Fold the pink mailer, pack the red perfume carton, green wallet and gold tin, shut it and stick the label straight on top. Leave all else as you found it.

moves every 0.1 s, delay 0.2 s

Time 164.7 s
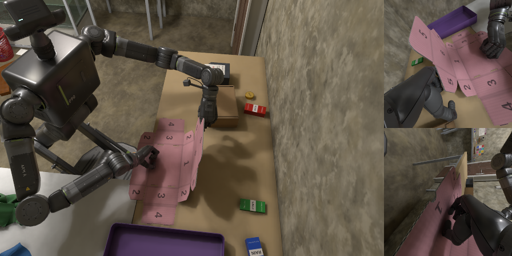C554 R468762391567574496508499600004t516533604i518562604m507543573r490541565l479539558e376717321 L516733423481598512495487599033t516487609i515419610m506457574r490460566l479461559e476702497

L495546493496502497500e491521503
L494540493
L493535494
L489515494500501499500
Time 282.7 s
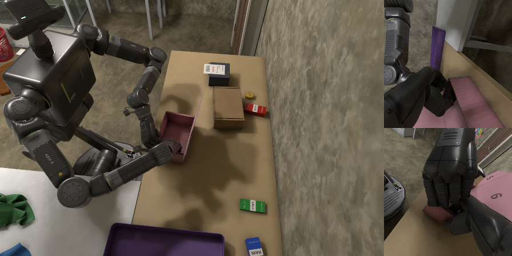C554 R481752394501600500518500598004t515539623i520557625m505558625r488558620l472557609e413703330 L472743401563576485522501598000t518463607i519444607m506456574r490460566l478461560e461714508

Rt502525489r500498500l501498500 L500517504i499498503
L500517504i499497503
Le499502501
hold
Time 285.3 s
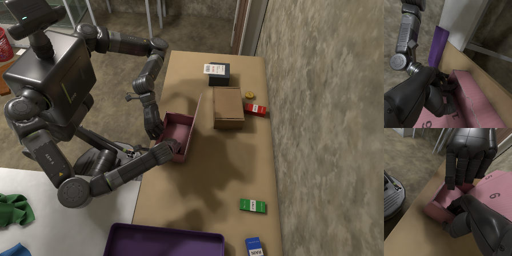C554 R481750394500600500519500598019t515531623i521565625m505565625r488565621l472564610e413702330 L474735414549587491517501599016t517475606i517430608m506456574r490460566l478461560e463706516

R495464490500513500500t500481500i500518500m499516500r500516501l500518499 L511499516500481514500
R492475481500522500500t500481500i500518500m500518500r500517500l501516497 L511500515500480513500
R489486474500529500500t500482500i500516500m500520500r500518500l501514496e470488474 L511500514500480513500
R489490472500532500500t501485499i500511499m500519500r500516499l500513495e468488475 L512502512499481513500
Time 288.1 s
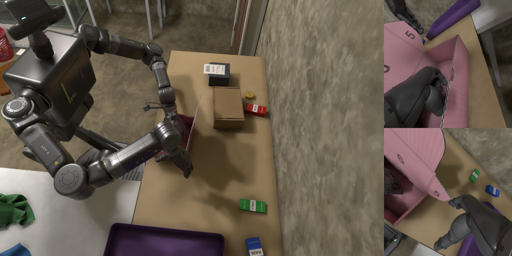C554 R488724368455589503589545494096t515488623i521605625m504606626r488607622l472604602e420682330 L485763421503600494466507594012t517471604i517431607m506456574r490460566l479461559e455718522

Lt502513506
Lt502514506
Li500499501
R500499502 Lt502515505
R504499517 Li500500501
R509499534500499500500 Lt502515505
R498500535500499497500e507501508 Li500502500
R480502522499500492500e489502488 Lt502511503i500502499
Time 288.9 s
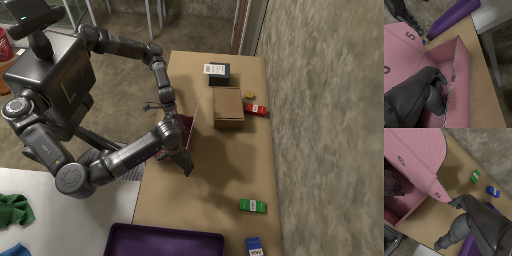C554 R489725372455589503589545494096t515488623i521605625m504606626r488607622l472604602e421682331 L485762421503600494466507594017t517475606i517430609m506456575r490460566l479461559e455717522

R466505509499500490500e475505474 Lt501510502
R463507507500500491500 Lt500509501
R464508510500500492500 Lt500507500
R467508514500500492500
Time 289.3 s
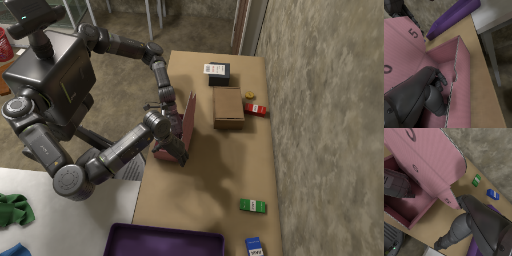C554 R482726380464593502593536494096t515488623i521606624m504606626r488607622l472604602e419683330 L485762422503600494466507594018t518478606i517432608m506456575r490460566l479461559e455717522

R471509521499501491500
R478509527499503488500 Lt502505501
R487506523500503491500i501497501
R495502512
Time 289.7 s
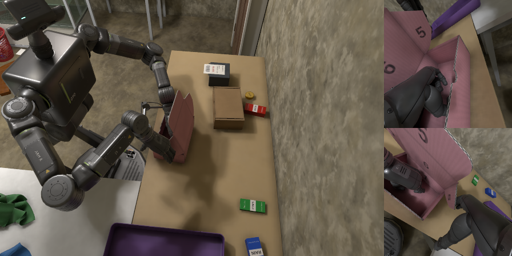C554 R471729384474597501596526493096t515488623i520608623m504606626r488607622l472604602e412686323 L485762421503600494466506594019t517478605i517432608m506456575r490460566l479461559e455717522

Lt503506501
R500500501500499500500 Lt503506501
Ri501503499
Lt503506501
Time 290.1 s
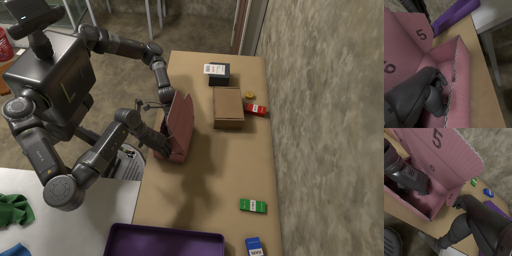C554 R468731390482598502598518490096t515488623i520602625m504606626r488607622l472604602e412688324 L485762422503600494466506594018t518478605i517432608m506456575r490460566l479461559e455717522

Ri502504499
R501499501i502504499
Ri502504499
Ri501502499
hold
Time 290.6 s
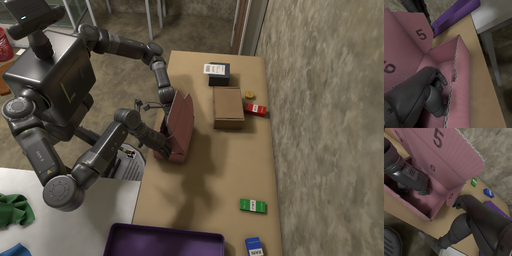C554 R468731390483598502598518490096t515488623i521606624m504606626r488607622l472604602e411688324 L485762422503600494466506594018t518478605i517432608m506456575r490460566l479461559e455717522

hold
hold
hold
Ri500499500
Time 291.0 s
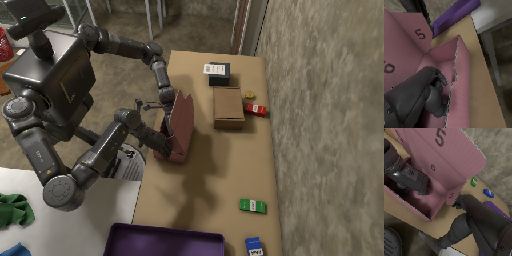C554 R468731390483598502598517490096t515488623i522607623m504606626r488607622l472604602e411688324 L485762422503600494466506594018t518478605i517432608m506456575r490460566l479461559e455717522

Ri500499501
hold
Ri500499501
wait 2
Ri500499500
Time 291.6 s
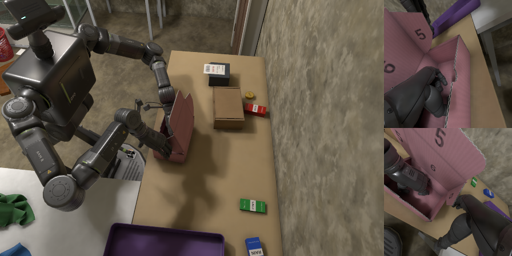C554 R468731390483598502598517490096t515488623i521607624m504606626r488607622l472604602e411688324 L485762422503600494466506594018t518478605i517432608m506456575r490460566l479461559e455717522

Ri500499500
hold
Ri501503499
hold
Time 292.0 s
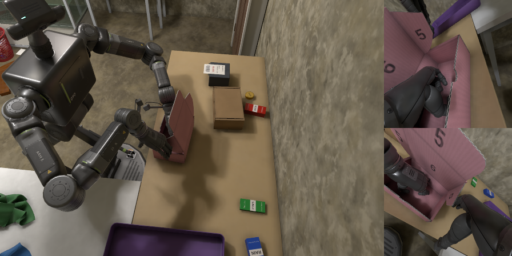C554 R468731390483598502598518490096t515488623i521603625m504606626r488607622l472604602e412688324 L485762422503600494466506594018t518478605i517432608m506456575r490460566l479461559e455717522

Ri501505498
Ri501505498
Ri501505498
hold
Ri501506498
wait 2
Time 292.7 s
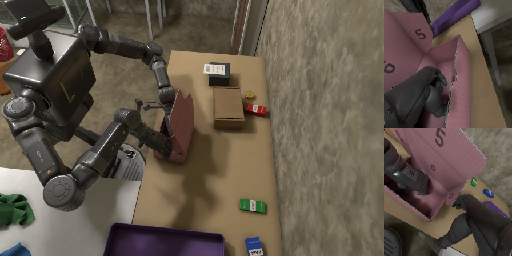C554 R468731390483598502598518490096t515488623i521604625m504606626r488607622l472604602e412688324 L485762422503600494466506594018t518478605i517432608m506456575r490460566l479461559e455717522

hold
Ri501500500
Ri501499500
Ri501499501
Ri501499501
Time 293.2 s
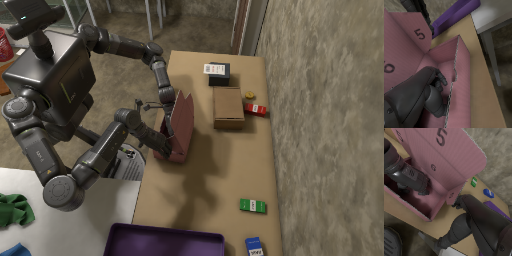C554 R468731390483598502598517490096t515488623i521609623m504606626r488607622l472604602e411688324 L485762422503600494466506594018t518478605i517432608m506456575r490460566l479461559e455717522

hold
Ri500498501
Ri500498501
hold
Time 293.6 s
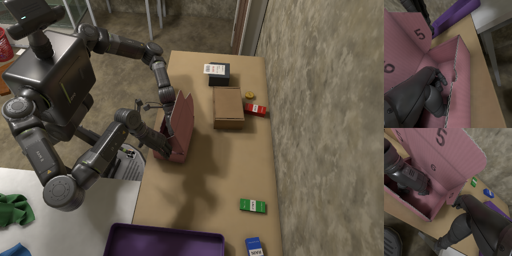C554 R468731390483598502598517490096t515488623i522607624m504606626r488607622l472604602e411688324 L485762422503600494466506594018t518478605i517432608m506456575r490460566l479461559e455717522

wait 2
R502497516499504496500
R505495530498509493500
R511493537498513492500e533498531
R519492534498515494500
R526494530498517495500
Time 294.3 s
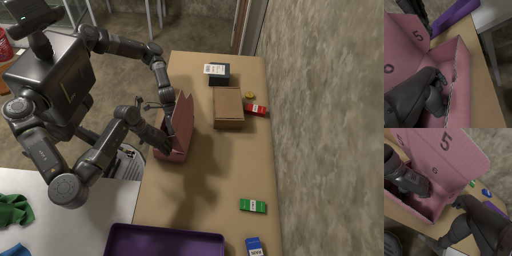C554 R469730395487599502598513485096t515488623i521606624m504606626r488607622l472604602e416689327 L485762422503600494466506594019t518478605i517432608m506456575r490460566l479461559e455717522

R529498526498518496500
R533502520499518496500
R536504514499516497500
R536508506499512497500
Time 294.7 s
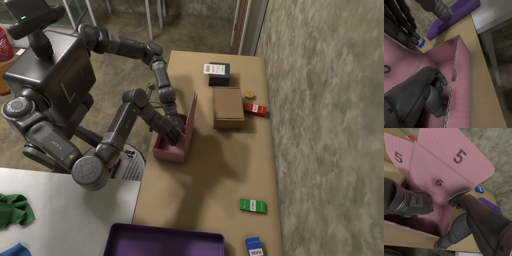C554 R478728407494600501593506463096t515488623i521605625m504606626r488607622l472604602e429688342 L485762422503600494466507594018t518477605i517432608m506456575r490460566l479461559e455717522

R534511500498508497500i501502499
R522509498
R509505498499501499500i502504498
R502501499i502505498
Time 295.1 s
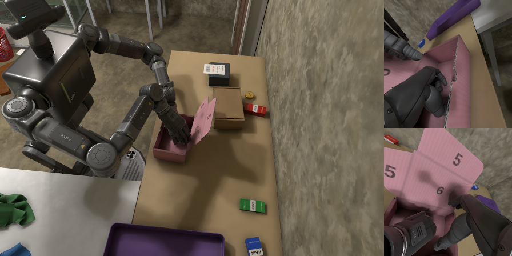C554 R492731410499600500584501446096t515488623i520603625m504606626r488607622l472604602e435689353 L485762422503600494466507594018t518477605i517432608m506456575r490460566l479461559e455717522

R498500499501499500500i502506498e499497496
R483496498501495501500i502506498
R467491496502489503500i502504499
R457490492502484504500i501501500
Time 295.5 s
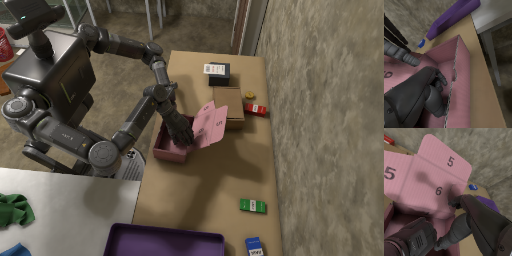C554 R494732410500600499584500445096t515488623i520603624m504606626r488607622l472604602e435689354 L485762422503600494466507594018t518477605i517432608m506456575r490460566l479461559e455717522

R456491486502482505500i500498501
R458492480502483505500i500496501e474495460
R460491475501484505500i500494502
R462488473501485504500i499498501
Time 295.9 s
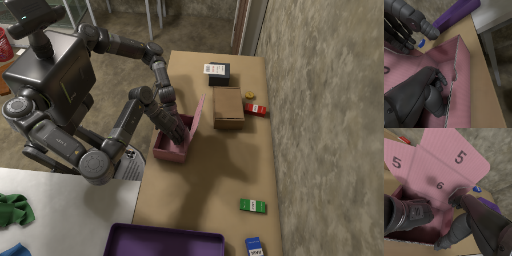C554 R482729408497600501591503458096t515488623i522606624m504606626r488607622l472604602e430689343 L485762422503600494466507594018t518477605i517432608m506456575r490460566l479461559e455717522

R465488474501488504500i499503500
R477492483501493503500i499504499
R490496493500497501500i500503499
hold
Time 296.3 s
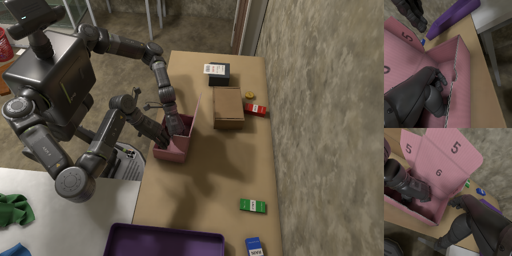C554 R465725397491600502598509480096t515488623i521603625m504606626r488607622l472604602e417686328 L485762422503600494466507594018t518477605i517432608m506456575r490460566l479461559e455717523

hold
hold
hold
hold
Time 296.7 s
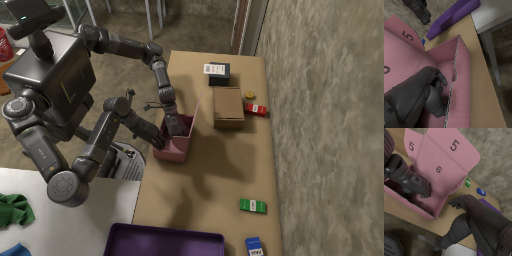C554 R463724396490599501598510483096t515488623i521605624m504606626r488607622l472604602e415686326 L485762422503600494466507594018t518477605i517432608m506456575r490460566l479461559e455717522

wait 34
Rt500511502i500494501m500495500r500495500l500496502 L497492503t503510502i500496500
Rt500517502i500489501m500489500r500489500l500492504 L496470502499499500500
Rt500516501i500489500m500489500r500488500 L498448500t501507501
Rt500511500i500493499m500489500r500488500l500495503 L498441502499498500500t497496500
Rt500510500i500492499m500489500r500488500l500494503 L500448513500496500500t497493499
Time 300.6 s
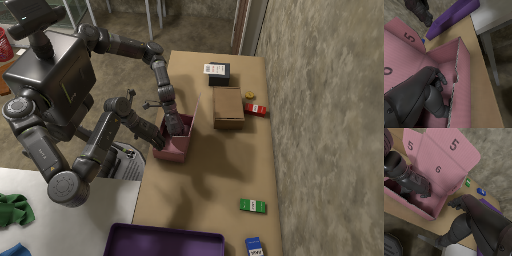C554 R463724395490599501598510482087t515497625i521598627m504601626r488601622l472600604e415686326 L485758422502600494466506594027t521485607i517429608m506456575r490460566l479461560e455716523

R499500501500499500500t500513500i500489500m500488500r500488500l500493503 L502459527501494501500t497493499
R500501507501495498500t500513500i500488500m500488500r500488500l500489502 L505472547502489501500
R502502513503490495500t500510500i500488500m500488500r500488500l500488501 L506482562502486502500e482479548
R502502516504487493500t500509500i500488500m500488500r500488500l500489500 L507488571503483502500
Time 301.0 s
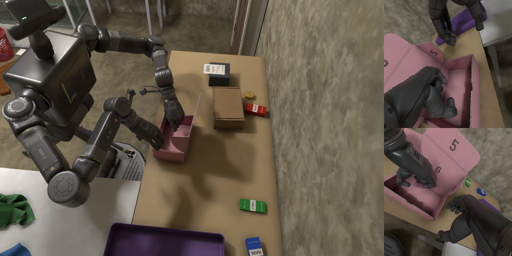C554 R463724396490599501598510483058t515512625i521586625m504586626r488585622l472592608e415686326 L485738427502600494461506592023t518480607i517428608m506456575r490460566l479461560e458708527

R502502516504486493500t500500499i500499500m500499500r500495500l500491500 L507488572503483502500
R502502516503486493500t501512497i500494499m500496499r500495500l500491500 L507488570503483502500
R502503516503486493500t500502500i500495500m500495500l500498500 L507489565502485502500
R502503516504486493500t500507499i500493499m500496499l500496500 L504493543502490501500
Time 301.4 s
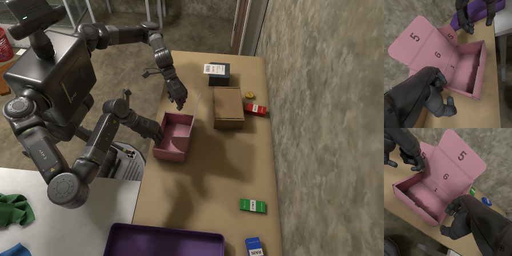C554 R464725401497600505600503499035t515523625i521573626m504573626r488571622l473577609e414688325 L488732453501600498442503582021t517478606i517428608m506456575r490460566l479461560e449700547

R502502515504486493500t499496501i500500501m500499500l500498500e494505497 L501497518
R502503514504487493500t500502500i500498500m500498500l500497500e494505497
R502502513504488493500t501512497i500493498m500495499e495505498
R501502509503492495500t500501500i500498499m500499500
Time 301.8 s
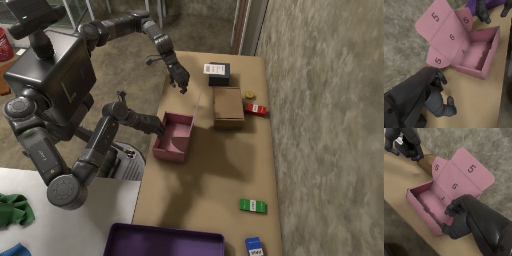C554 R466726408505599509598493518025t515529623i521568625m504570625r488569622l473572609e412691325 L490729471500600500431500572021t517478606i517428608m506456575r490460566l479461560e440693559

Rt499495501i500502500m500500501
Rt499491502m500501501
Ri500502501
hold
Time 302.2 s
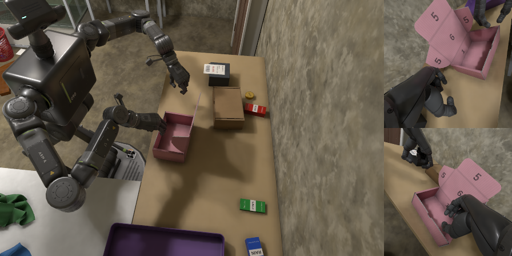C554 R467727412510599513595486529021t515531623i521566624m504568625r488569622l473571609e411692324 L490729471500600500431500572021t517478606i517428608m506456575r490460566l479461560e440693558

hold
hold
R498499499 L498499499
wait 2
L499499499
hold
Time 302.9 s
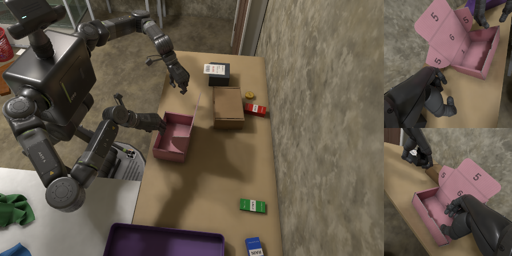C554 R467727412510599513595486528027t515526624i521568625m504568626r488569622l473571609e410692324 L490729471500600500431500572021t517478606i517428608m506456575r490460566l479461560e440693558

hold
Lt500501501i499499501
Lt501505508i499492510m499499511r500501505l500500501
Lt502516516i501480517m498488533r499499524l501502514
Lt501527515i503474513m498459546r496472550l499491538
Lt498527507i504480505m499446537r496439548l493458546
Lt497518501i504491501m500457516r498441527l491438528
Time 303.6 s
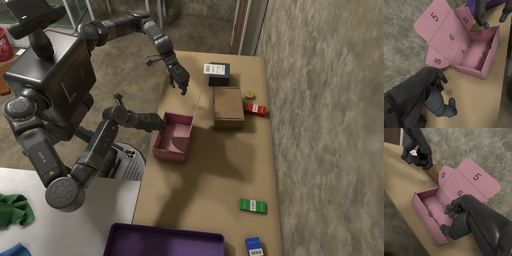C554 R467727412510599513595486528027t515526624i521568625m504568626r488569622l473571609e410692324 L490729471500600500431500572033t518485615i516417620m505455589r490462575l479462563e440693558

Li502497500m500477502r501461504l495450505
Li501497499m500488499r501484498l499476494
Lt499500500l501490495
Lm500496500l500494497
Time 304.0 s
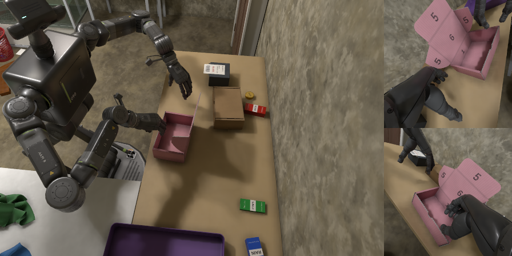C554 R467727412510599513595486528027t515526624i521568625m504568626r488569622l473571609e410692324 L490729471500600500431500572096t516512623i521397625m504401625r487400623l471406607e440693558

R507504502 L503498499501498502500l499494497
R522512508 L509496497503493506500
R534520512 L514495495505490509500
R539523513 L516495495506489509500
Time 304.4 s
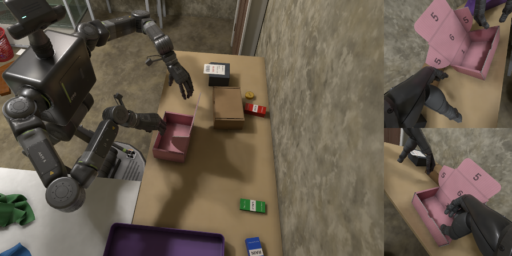C554 R467727412511599513595486528027t515526624i521568625m504568626r488569622l473571609e411693325 L490729471499600500430499572096t515512623i521399626m504394625r487394622l472397603e440694558

R531526511 L516495495507489509500
R518530507 L515495495507489509500
R506535502e499517506 L514494495506489510500
R500537499 L513494496506489509500
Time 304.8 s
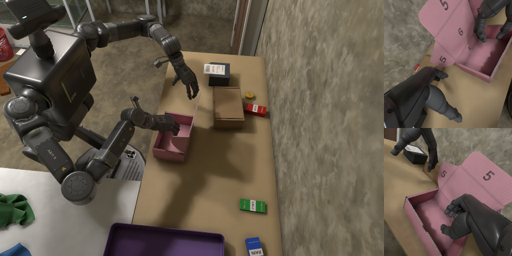C554 R480735416510599513595487529027t515526624i521568625m504568626r488569622l473571609e418698332 L495728470488599506423487562096t515512623i521399626m504394625r487393622l471396602e449694549

R499536499 L514495496506489509500
R499533500 L515495495507489509500
R499527500 L516495495507489510500
R499521499 L515495496506489509500
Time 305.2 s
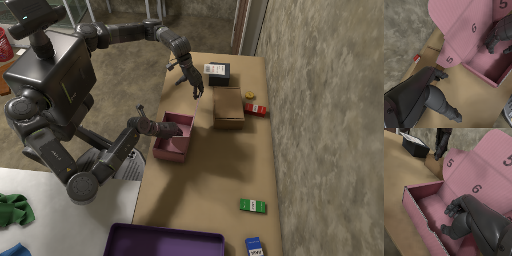C554 R483751417510599513595486529027t515526624i521568625m504568626r488569622l473571609e416705334 L501726468472595512417469546096t515512623i521399626m504394625r487393622l471396602e457693539

R499514499 L511496497505491507500
R498513499 L506497498
R499513499500500501500 L503499499501499501500
hold
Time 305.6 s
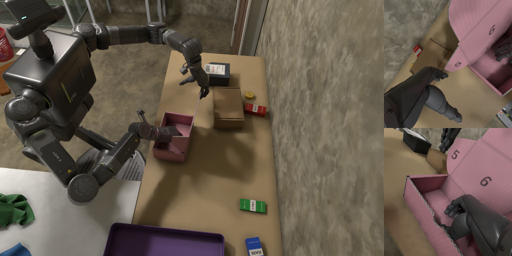C554 R483757418511598514595486529026t515526624i521568625m504568626r488569622l473571609e415709335 L507724466458590515416456531096t515512623i521399626m504394625r487393622l471396602e463691529

hold
Rt501498502
hold
Rt501497502 L502500500
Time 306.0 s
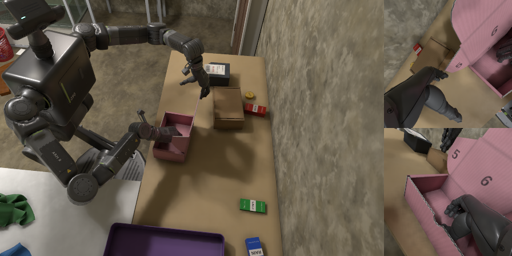C554 R483757418510599514595486529026t515527624i521568625m504568626r488569622l473571609e415709335 L507724466457589515416455530096t515512623i521399626m504394625r487393622l471396602e464691528

L502501501
hold
Rt501496501
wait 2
L498499478
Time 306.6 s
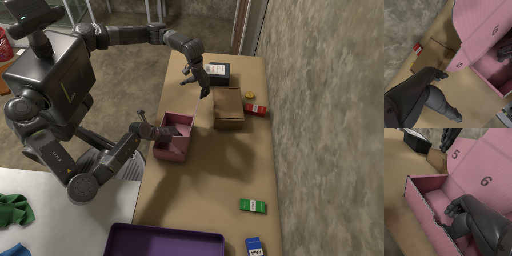C554 R483757418510599514595487529026t515527624i521568625m504568626r488569622l473571609e415709335 L507724467457589515416455530096t515512623i521399626m504394625r487393622l471396602e463691528

L492500461e510498476
L480502466499500496500
Rt502496502 L471503491498500492500
L465505506497500491500
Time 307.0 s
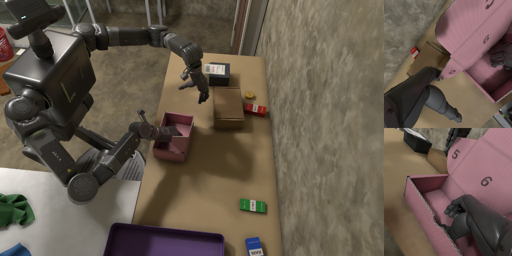C554 R483757418510599514595487529026t515526624i521568625m504568626r488569622l473571609e415709335 L505724457457589515416455530096t515512623i521399626m504394625r487393622l471396602e465691523

L463506508496500492500i501495498
Rt501495501 L464508504497500493500
L465509498497500493500i501497499
L468509489497498491500
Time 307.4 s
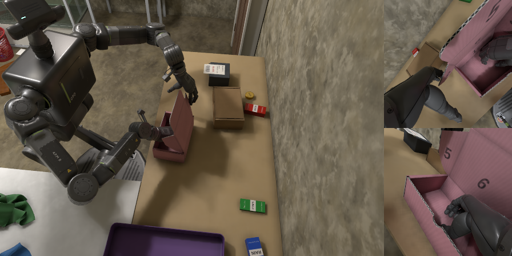C554 R483757418510599514595486529026t515526625i521568625m504568626r488569622l473571609e415709335 L492727458469595511411467531096t515512623i521394624m504394625r487393622l471396602e461694531

L472508484496497489500
L482505486497498492500i502502501
Li502502501
Li502503501
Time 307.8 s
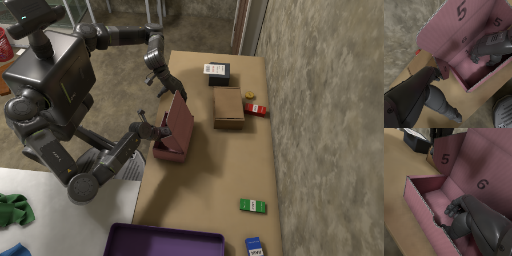C554 R483757418510599514595487529027t515526625i521568625m504568626r488569622l473571609e415709335 L481730455481598506407480530096t515512623i520391623m504394625r487393622l471396602e458697535

Rt501495501
hold
hold
L499498485500495496500
